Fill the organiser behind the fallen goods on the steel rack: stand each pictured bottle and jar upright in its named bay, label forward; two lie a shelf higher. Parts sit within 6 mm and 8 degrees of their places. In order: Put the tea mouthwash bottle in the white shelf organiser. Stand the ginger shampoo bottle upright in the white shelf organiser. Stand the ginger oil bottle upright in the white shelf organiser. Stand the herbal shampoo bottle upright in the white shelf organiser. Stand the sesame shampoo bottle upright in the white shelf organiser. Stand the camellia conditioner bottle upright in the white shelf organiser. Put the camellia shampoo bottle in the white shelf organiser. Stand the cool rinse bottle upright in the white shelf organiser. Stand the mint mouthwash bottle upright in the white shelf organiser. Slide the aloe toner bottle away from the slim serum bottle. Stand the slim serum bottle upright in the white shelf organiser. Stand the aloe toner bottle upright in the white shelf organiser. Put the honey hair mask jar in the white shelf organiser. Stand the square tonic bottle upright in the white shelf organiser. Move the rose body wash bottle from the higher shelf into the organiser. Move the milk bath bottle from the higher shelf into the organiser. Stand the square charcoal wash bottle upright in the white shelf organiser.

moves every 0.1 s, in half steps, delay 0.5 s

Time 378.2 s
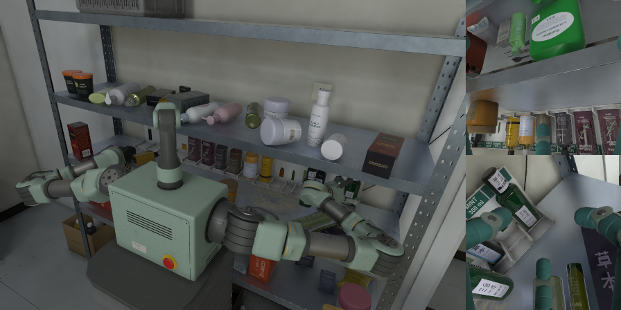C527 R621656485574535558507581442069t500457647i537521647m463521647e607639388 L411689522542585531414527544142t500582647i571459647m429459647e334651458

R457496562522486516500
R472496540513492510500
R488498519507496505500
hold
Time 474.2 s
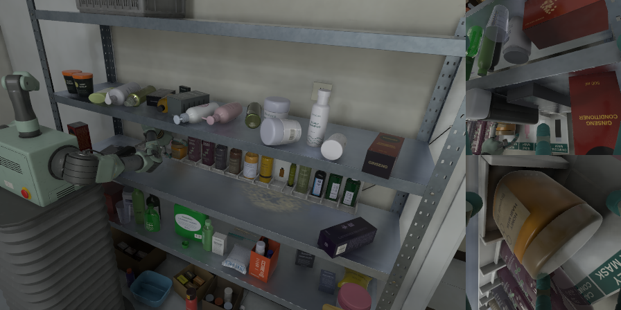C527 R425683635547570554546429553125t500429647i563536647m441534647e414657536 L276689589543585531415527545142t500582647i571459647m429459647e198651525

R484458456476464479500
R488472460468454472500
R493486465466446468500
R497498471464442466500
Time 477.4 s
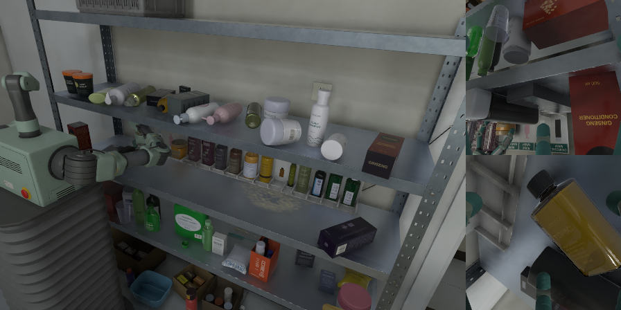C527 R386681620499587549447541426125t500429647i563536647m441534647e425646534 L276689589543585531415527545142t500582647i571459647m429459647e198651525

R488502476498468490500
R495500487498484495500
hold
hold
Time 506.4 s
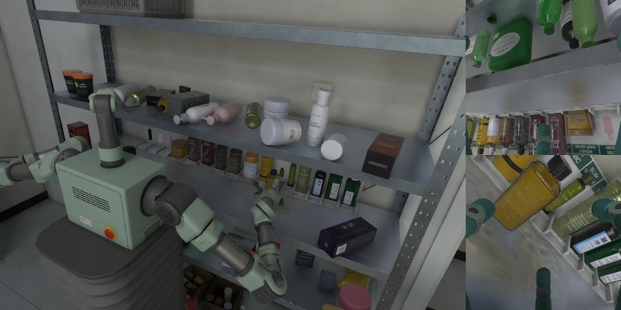C527 R557678517530518594591465478102t500441646i551530646m449530646e538683396 L364689545542585531414527544142t500582647i571459647m429459647e286651482

R457506484469478435500
R458506497468474437500
R456510506467470439500
R458510513466466442500
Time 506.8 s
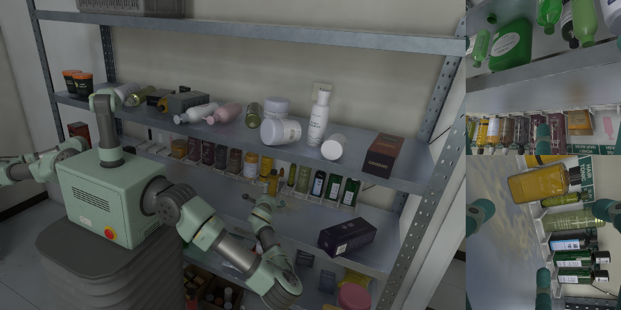C527 R550678504526523594570428498102t500441646i551530646m449530646e544667380 L364689545542585531414527544142t500582647i571459647m429459647e286651482

R456508516464462446500
R456508516463458448500
R456508512462454452500
R455508505463450454500
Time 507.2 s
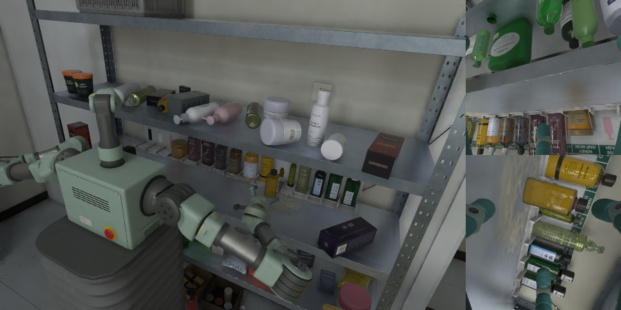C527 R542679502523531592534409522102t500441646i551530646m449530646e548656379 L364689545542585531414527544142t500582647i571459647m429459647e286651482

R453508498464446457500
R453508487467444460500
R455510479468440463500
R456510471469438465500
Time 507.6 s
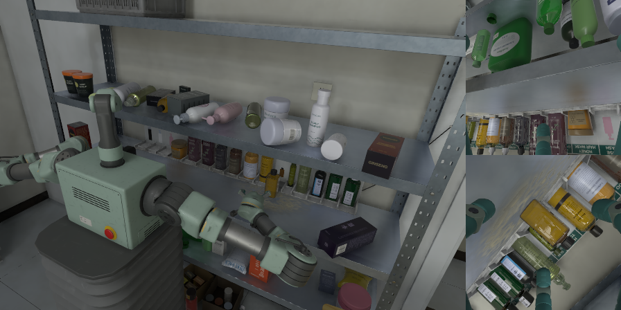C527 R535682505515545588494411546102t500441646i551530646m449530646e553651387 L364689545542585531414527544142t500582647i571459647m429459647e286651482

R456510464470436468500
R459512459472436469500
R461512453473434471500
R464514446474432474500
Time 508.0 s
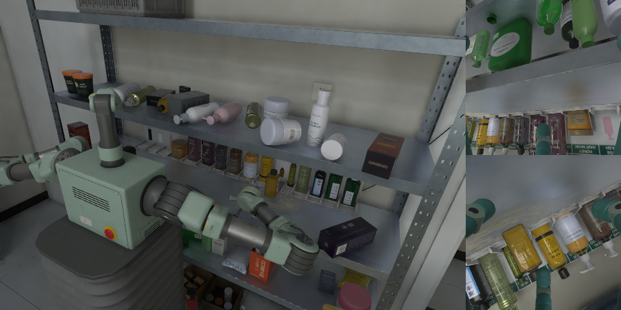C527 R525685503499563577451432555102t500441646i551530646m449530646e556647394 L364689545542585531414527544142t500582647i571459647m429459647e286651482

R466514440478430476500
R470514438479428478500
R473512435481428479500
R477512436482432482500
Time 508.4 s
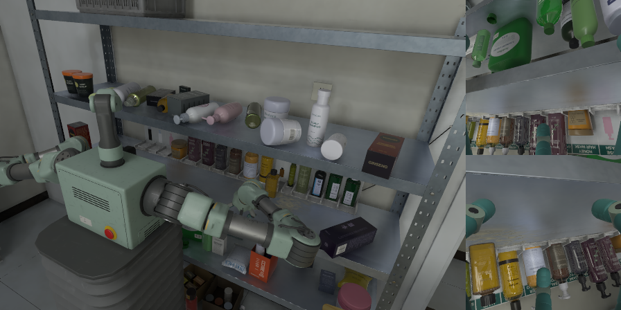C527 R518687497487576564423452542102t500441646i551530646m449530646e557644397 L364689545542585531414527544142t500582647i571459647m429459647e286651482

R482510440485438485500
R487508453489452489500
R492504468492468492500
R496502483495484496500
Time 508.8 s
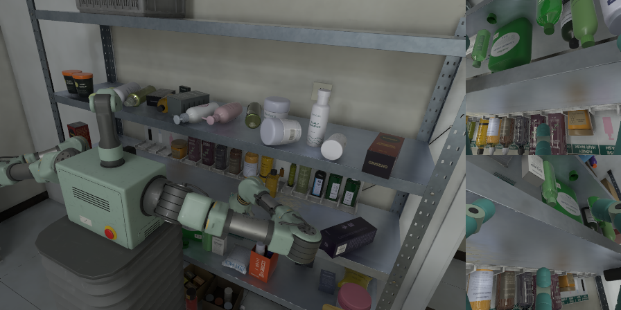C527 R512690486476587544406469510102t500441646i551530646m449530646e558642398 L364689545542585531414527544142t500582647i571459647m429459647e286651482

hold
R499498497500498500500
hold
hold
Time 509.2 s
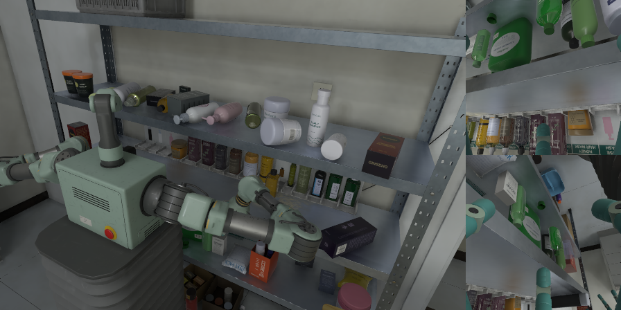C527 R509693476472592527405477478102t500441646i551530646m449530646e558641399 L364689545542585531414527544142t500582647i571459647m429459647e286651482

B500499500
B500491500
B499476500
B498462501
B498455501
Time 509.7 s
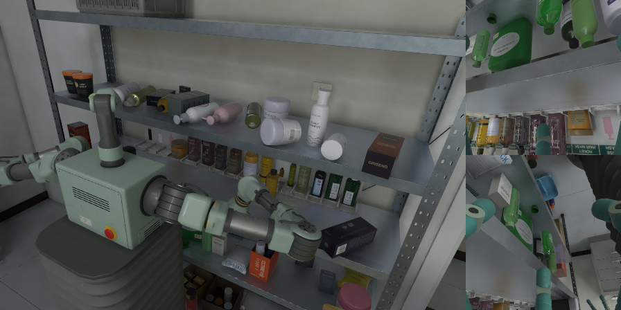C527 R508693475471593524406478474102t500441646i551530646m449530646e558641399 L364689545542585531414527544142t500582647i571459647m429459647e286651482

B498456501
B498465500
B499481500
hold
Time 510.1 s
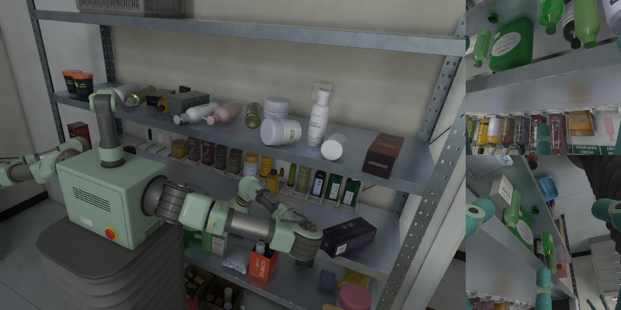C527 R510692474472593523406478474102t500441646i551530646m449530646e562641397 L366690544543585530415528544142t500582647i571459647m429459647e290651480

hold
hold
hold
hold
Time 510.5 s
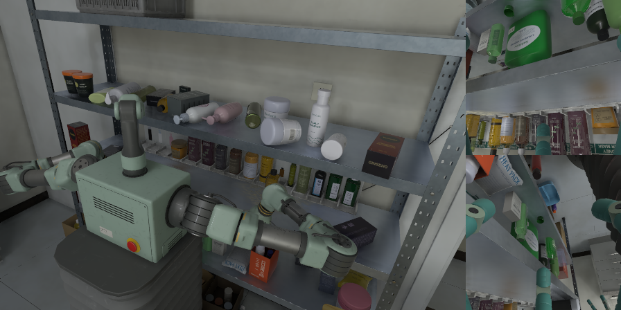C527 R530694463470592524406477474102t500441646i551530646m449530646e578641388 L385688533542585531414525545142t500582647i571459647m429459647e305651471

hold
R507500494
hold
hold
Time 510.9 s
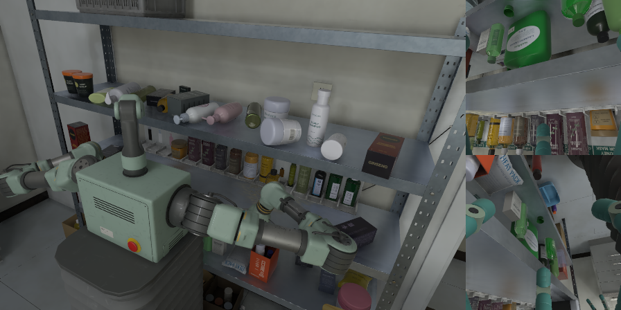C527 R527692465472593524406478473102t500441646i551530646m449530646e579641389 L382690535543585531414527544142t500582647i571459647m429459647e306651470

hold
hold
R503498499i499499500m502499500
R508496506506496496500t500508500i491495500m509495500
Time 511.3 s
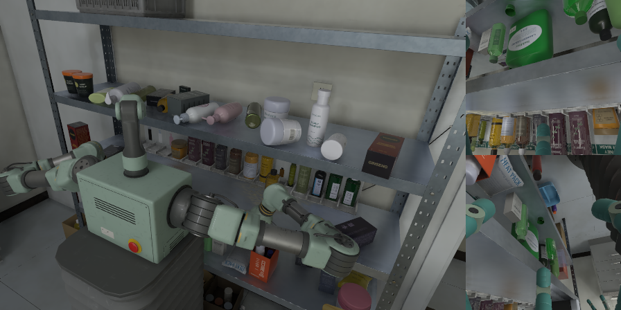C527 R530693463471593524406477474102t500441646i551530646m449530646e579641388 L385688533542585531414526544142t500582647i571459647m429459647e307651471

R516494518512492492500t500511500i489493500m511493500
R530488543523484481500t500510500i489494500m511493500
R544480566533474473500t500507500i489494500m511494500
R556472584541468463500t500504500i490494500m510495500
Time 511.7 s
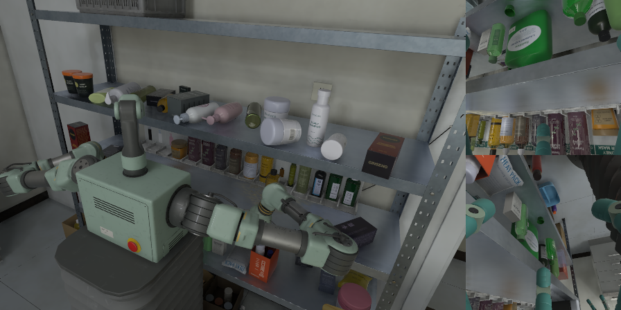C527 R529693464471593524406478474102t500441646i551530646m449530646e579641388 L384689534542585531414527544142t500582647i571459647m429459647e306651470

R561468593546464457500t500511500i496497500m504498500
R561464597548464453500i496497500m504498500
R561460599546466452500t500507499i490494498m510494498
R555458601544468451500t500502500i498499500m502499500
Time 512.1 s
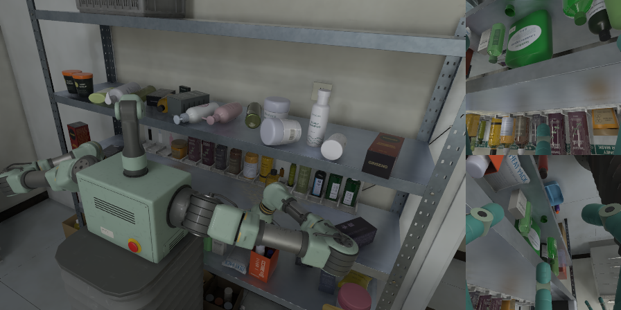C527 R532692468475592529407484468080t500451646i541524646m459524646e579641388 L384689534542585531414527544142t500582647i571459647m429459647e306651471

R552454604542470451500t500510498i489494497m510494497
R545452605539470449500t500501501i503502501m496502501
R540450608537472448500
R533450609535476447500
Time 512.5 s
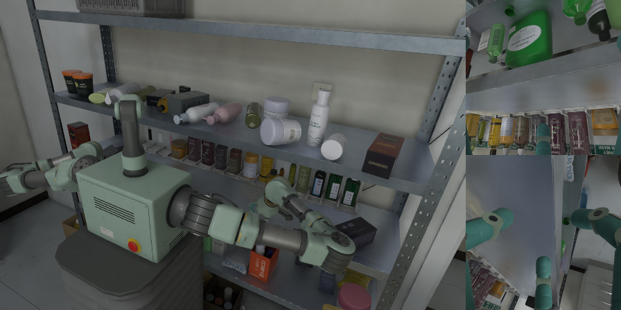C527 R543687485489587549416518449062t500461647i534519646m467520646e579644393 L384689534542585531414527544142t500582647i571459647m429459647e306651471

R528450609534480449500t500498500
R521454606531482452500
R516458598527486457500
R508470575518490466500
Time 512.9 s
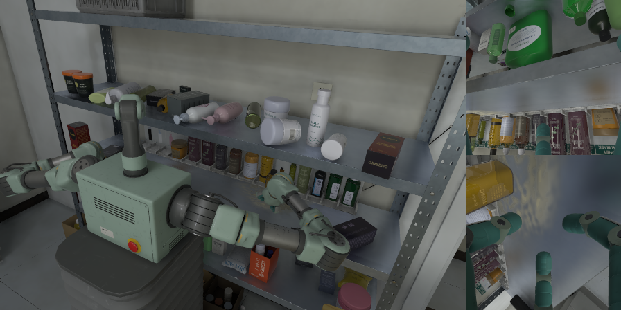C527 R553679504502573569438555443045t500468646i526515645m474515645e578649400 L384689534542585531414527544142t500582647i571459647m429459647e306651470

R503480549511494479500
R502490522
hold
R501496498503500499500
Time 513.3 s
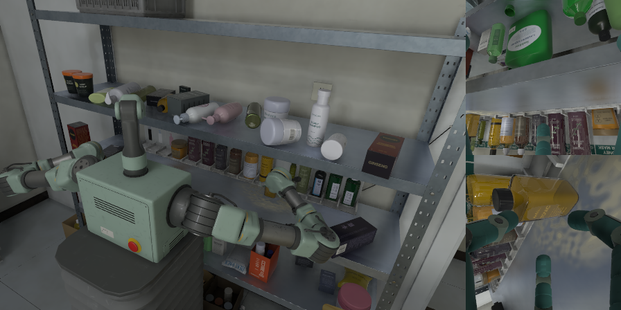C527 R559670525511555583468581450056t500464647i531518647m468518646e576655412 L384689534542585531414527544142t500582647i571459647m429459647e306651470

hold
hold
R501498507501500498500
R500496520502500494500
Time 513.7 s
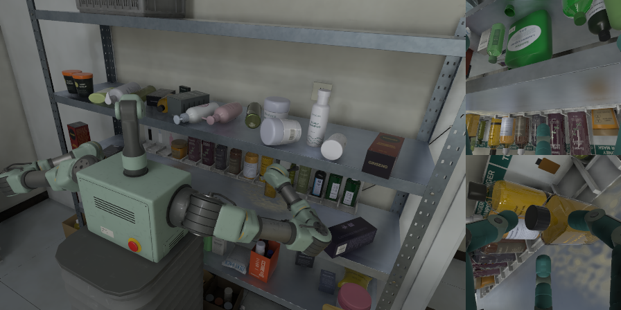C527 R560666536515546587484588456056t500464647i531518647m468518646e574657420 L384689534542585531414527544142t500582647i571459647m429459647e306651470

R502498538505502489500
R503498551507502488500
R502500546506502490500
R502500531
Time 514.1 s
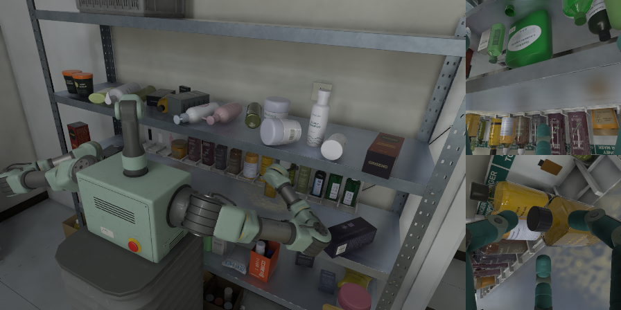C527 R560666536515545588484589457056t500464647i531518647m468518646e574657420 L384689534542585531414527544142t500582647i571459647m429459647e306651470

R501500513502500496500
hold
R501498498
hold
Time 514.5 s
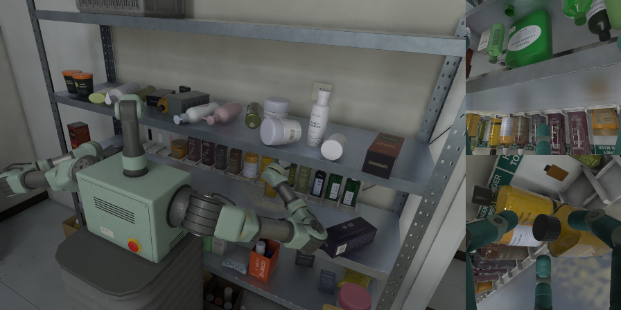C527 R560666542518543589489590459056t500464647i531518647m468518646e572659426 L384689534542585531414527544142t500582647i571459647m429459647e306651470

hold
Rt500511500i492495500m509495500
Rt500511504i492495503m508495503
Rt500512503i491495502m509495502
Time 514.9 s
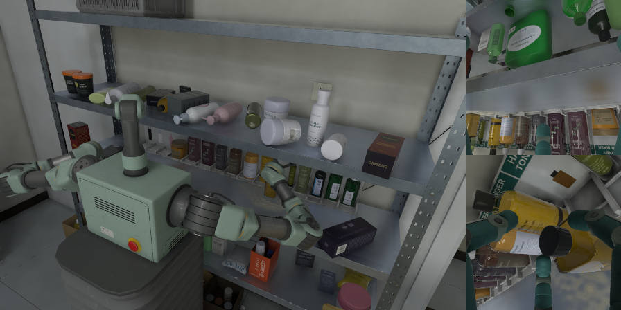C527 R561666547519541589491591460056t500464647i531518647m468518646e570660429 L384689534542585531414527544142t500582647i571459647m429459647e306651470

Rt500515500i489494500m510494500
Rt500520496i487492497m513492498
Ri486492496m513492497
Ri485493495m515493496
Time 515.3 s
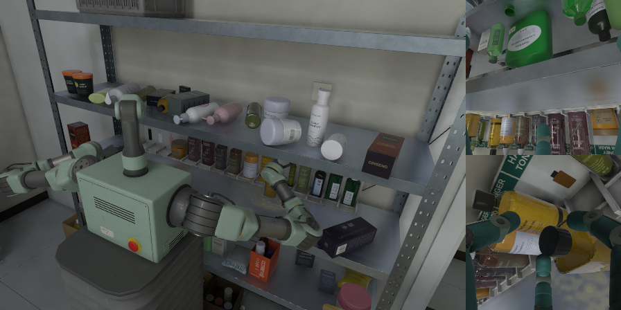C527 R561666547519541589491591460044t500471648i526515647m474515647e570660429 L384689534542585531414527544142t500582647i571459647m429459647e306651470

hold
Ri485496495m514496495
hold
hold
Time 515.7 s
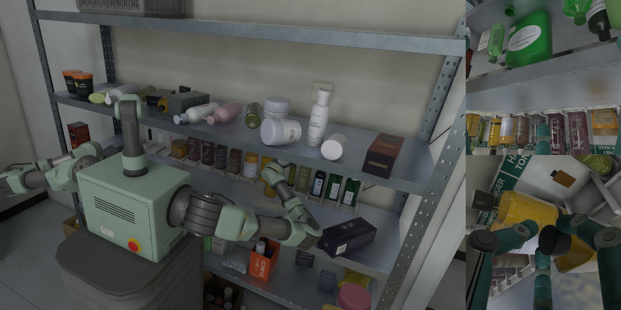C527 R561667547519541589491591460023t500489647i521510649m478511649e570660429 L384689534542585531414527544142t500582647i571459647m429459647e306651470

hold
hold
R500492496
hold
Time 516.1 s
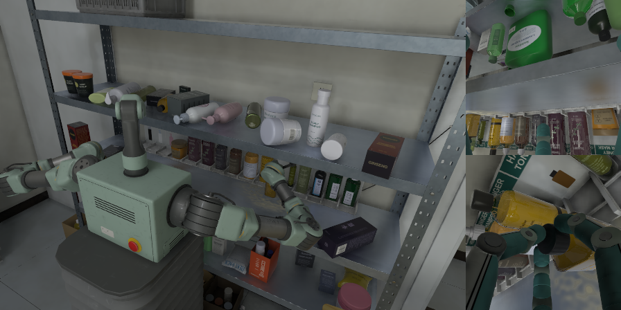C527 R561667547519541589491591460019t500494646i520509649m478510650e570660429 L384689534542585531414527544142t500582647i571459647m429459647e306651470

hold
hold
R500492496
R500488496
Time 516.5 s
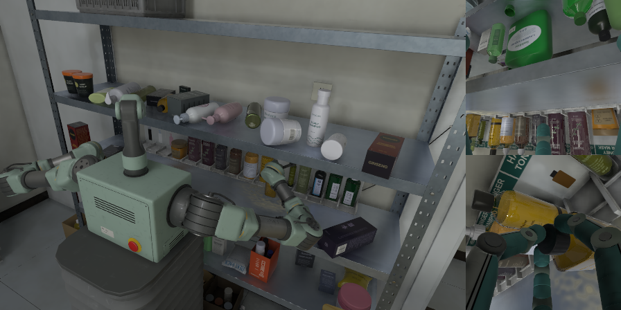C527 R561667547519541589491591460019t500494646i520509649m478510650e570660429 L384689534542585531414527544142t500582647i571459647m429459647e306651470

R500484496
R499480497
R499478497
R499482497
hold
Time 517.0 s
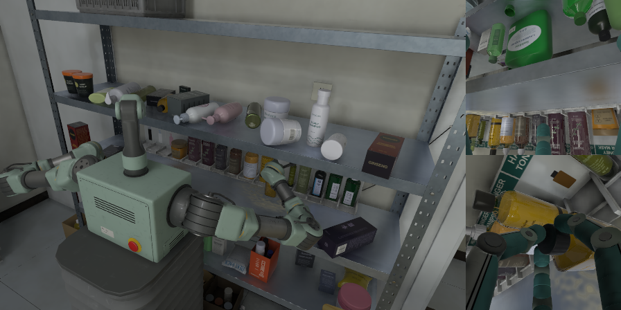C527 R561666547519541589491591460019t500494646i520509650m478510650e570660429 L384689534542585531414527544142t500582647i571459647m429459647e306651470

hold
hold
hold
hold
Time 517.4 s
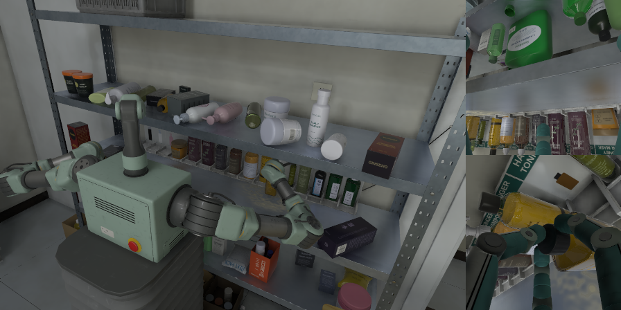C527 R561663547519541589491591460019t500494646i520509650m478510650e571659430 L384689534542585531414527544142t500582647i571459647m429459647e306651470

R502496496
R502498496
hold
hold
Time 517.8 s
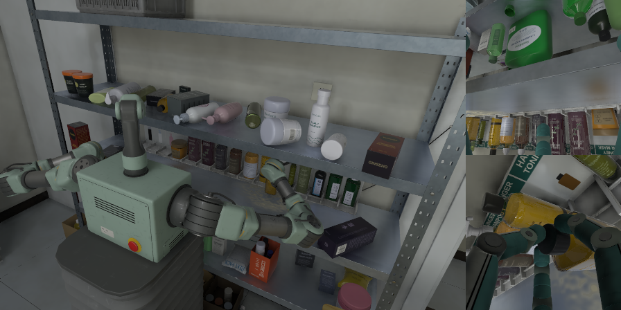C527 R561663547519541589491591460019t500494646i520509650m478510650e571658430 L384689534542585531414527544142t500582647i571459647m429459647e306651470

hold
hold
R502488496
R505480498
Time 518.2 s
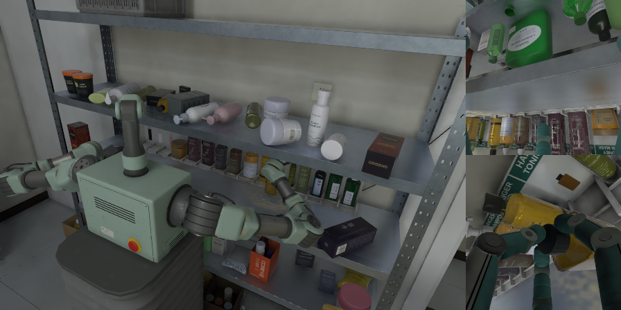C527 R561663547519541589491591460019t500494646i520509650m478510650e571658430 L384689534542585531414527544142t500582647i571459647m429459647e306651470

R514466504501500503500
R519458506
R519458506
R514470504e500490511
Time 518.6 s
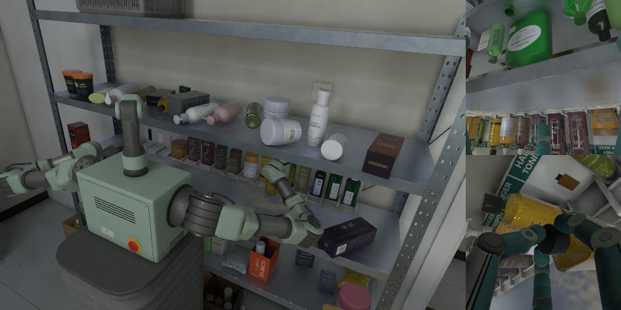C527 R561663547519541589491591460019t500494646i520509650m478510650e571658430 L384689534542585531414527544142t500582647i571459647m429459647e306651470

R506482500
hold
hold
hold
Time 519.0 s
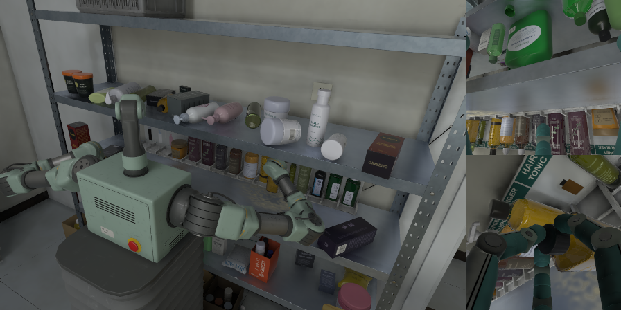C527 R563659548519541589491591461019t500494646i520509650m478510650e571656431 L384689534542585531414527544142t500582647i571459647m429459647e306651470

hold
hold
hold
hold
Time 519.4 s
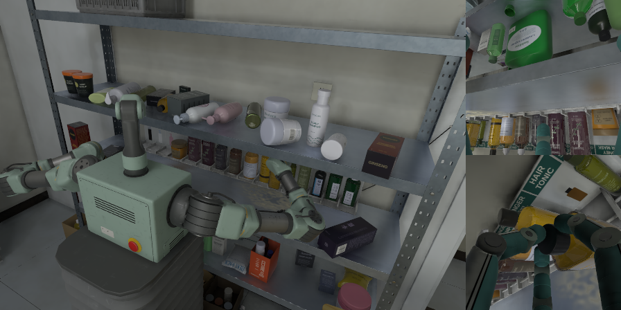C527 R565655549519541589490591460019t500494646i520509650m478511650e572654432 L384689534542585531414527544142t500582647i571459647m429459647e306651470

R502498501
R506500507498500499500
R515502521496500498500
R520504534496502500500
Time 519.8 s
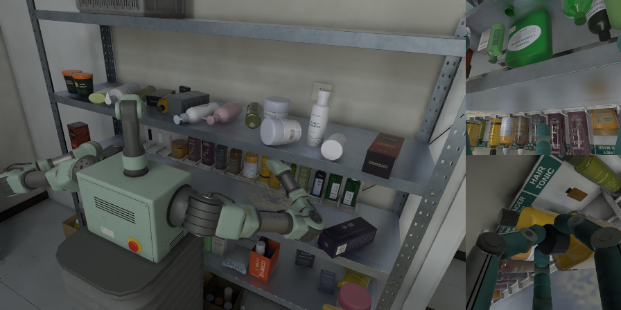C527 R565655549519541589490591461019t500494646i520509650m478511650e572654432 L384689534542585531414527544142t500582647i571459647m429459647e306651470

R526506548
R525508554
R524506556
R521506554
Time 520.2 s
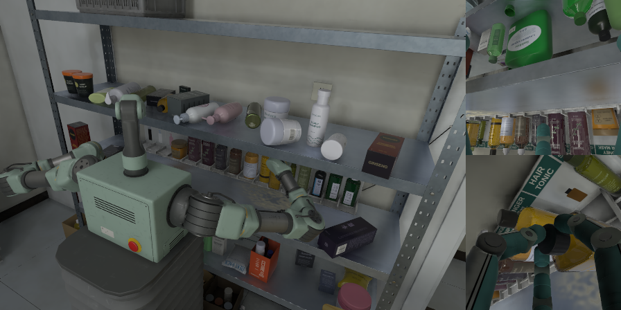C527 R565656550519541589491591460019t500494646i520509650m478511650e571654433 L384689534542585531414527544142t500582647i571459647m429459647e306651470

R518504551
R514502545
R508500532
R505498519
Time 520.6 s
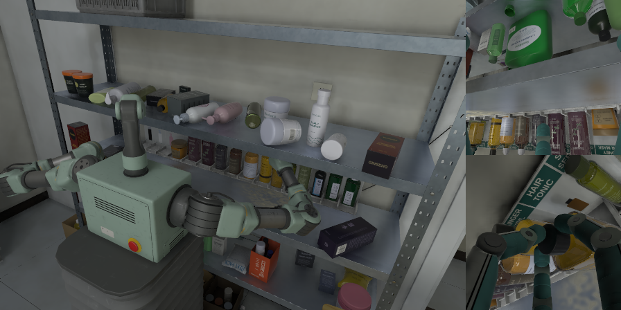C527 R569658558519543588490590458019t500494646i520509650m478511650e569653439 L384689534542585531414527544142t500582647i571459647m429459647e306651470

hold
R500496500
hold
hold
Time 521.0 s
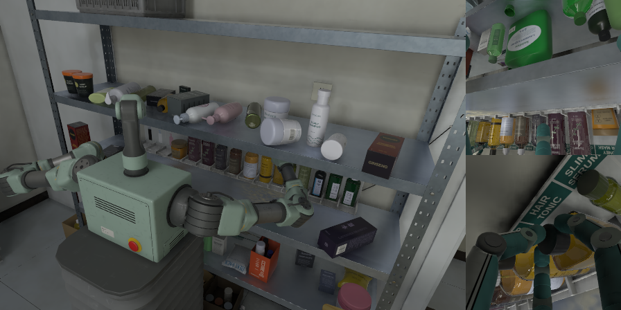C527 R573660568520543588490590458019t500494646i520509650m478511650e565652447 L384689534542585531414527544142t500582647i571459647m429459647e306651470

hold
hold
hold
hold
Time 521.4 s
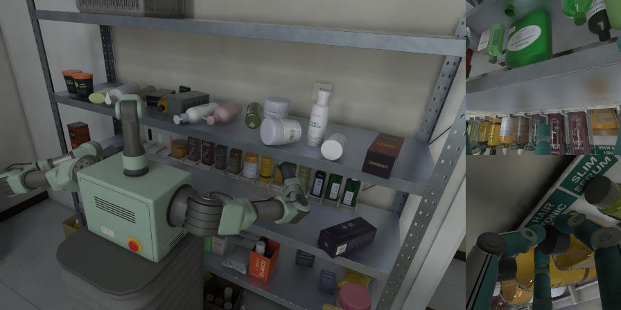C527 R574660571520543588490590458019t500494646i520509650m478511650e564651450 L384689534542585531414527544142t500582647i571459647m429459647e306651470

hold
R500498496499500497500
R502502496497500497500
R501506498497500497500
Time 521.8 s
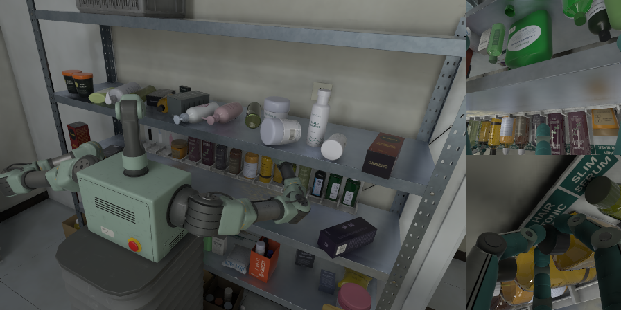C527 R574660571520543588490590458019t500494646i520509650m478511650e564651450 L384689534542585531414527544142t500582647i571459647m429459647e306651470

R501508498
R500510496
R500510496
R500510496
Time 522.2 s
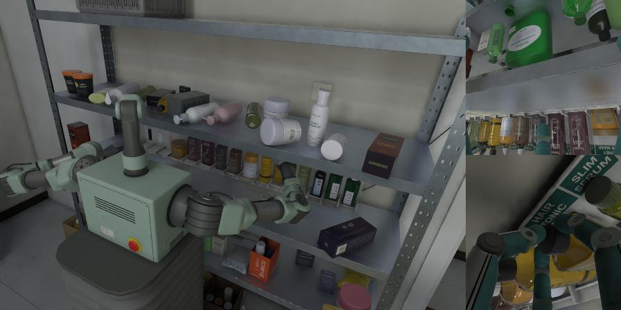C527 R574660571520543588490590458019t500494646i520509650m478511650e564651450 L384689534542585531414527544142t500582647i571459647m429459647e306651470

R500508496
R500508496
R500508496
R500508496
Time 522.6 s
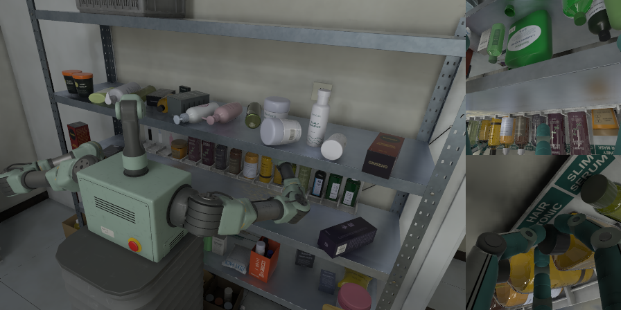C527 R574662571520544587492590457019t500494646i520509650m478511650e563651450 L384689534542585531414527544142t500582647i571459647m429459647e306651470

R500508496
hold
R500494496
hold
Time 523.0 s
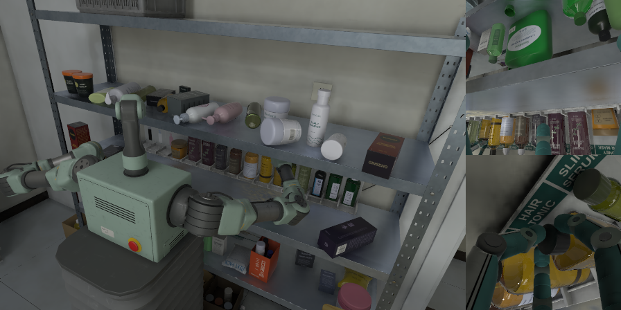C527 R574665571520544587492590457019t500494646i520509650m478511650e563653450 L384689534542585531414527544142t500582647i571459647m429459647e306651470

hold
Rt500501499
Rt500502499
hold
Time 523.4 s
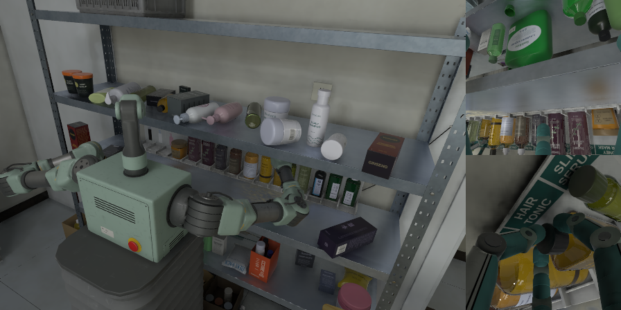C527 R574666571521544588492590457019t500493646i520508649m478509650e563654450 L384689534542585531414527544142t500582647i571459647m429459647e306651470

Rt500487500i512506500m488507500
Rt500490498i510505500m489506500
Rt500489497i510505498m489505499
R502500496t500484500i510506498m494504499
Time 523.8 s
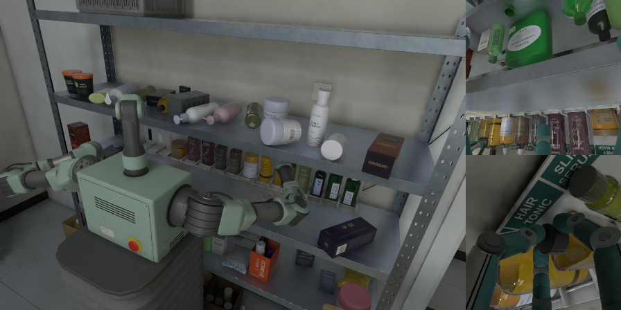C527 R574666571520544587492590457018t500494645i520508649m478509650e563653450 L384689534542585531414527544142t500582647i571459647m429459647e306651470

Rt500480503i504505499m499502499
Ri501503499m501502498
Ri498501499m502501498
Ri498501499
hold
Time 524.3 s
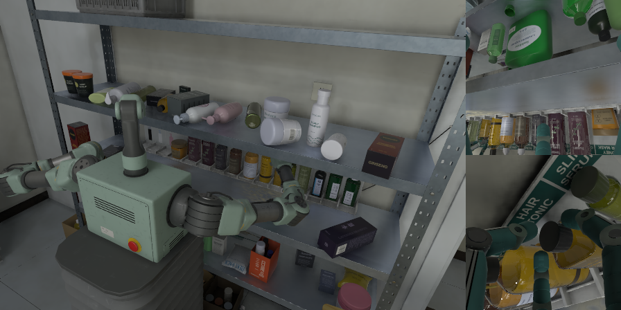C527 R574665571520544588492590457039t500484644i529513649m469515649e563653450 L384689534542585531414527544142t500582647i571459647m429459647e306651470

hold
R498494490
R495490481
R488486456501502503500
